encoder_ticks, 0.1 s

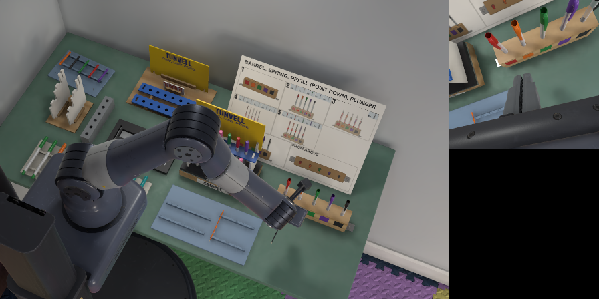R joints 77 50 89 46 42 72, 277 -456 139, 50 -3 -86, -7 -100 0, 1. Torso joints 572. Base. Camera -488 -543 1689, 48 17 -86, 40 -91 4
2921,2617,3055,2572,2523,2866,1,572,0,0,2048

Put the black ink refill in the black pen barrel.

2976,2651,2981,2723,2646,2739,0,572,0,0,2048
